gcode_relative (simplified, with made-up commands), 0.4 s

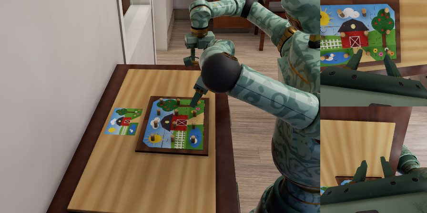R 435 -303 1027, -1 0 -100, -96 -26 1, 38. L 433 -53 1008, 35 -11 -93, -29 -96 0, 60. Base. Camera 399 927 1655, 14 -81 -57, -99 -14 -5

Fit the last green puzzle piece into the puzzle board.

T2 G91 G1 X-8.0 Y104.4 Z11.2 A2.1 B7.2 C0.4 S60.4
